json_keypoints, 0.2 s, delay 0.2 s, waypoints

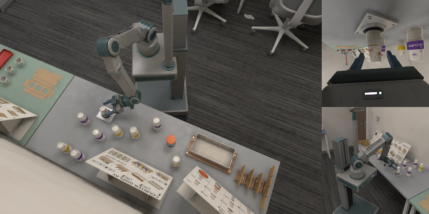R 338 430 89, 90 12 -42, -13 99 -1, 67. Base. Camera -50 1038 1443, 2 -41 -91, -100 3 -4
{"arm": {"points": [229.8, 415.5, 139.1, 343.8, 386.7, 89.1, 332.0, 473.1, 88.6]}, "base": [0.0, 0.0, 0.000]}

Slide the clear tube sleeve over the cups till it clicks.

{"arm": {"points": [172.9, 422.9, 202.7, 290.4, 404.1, 151.6, 265.1, 497.9, 151.2]}, "base": [0.1, 0.0, 0.000]}
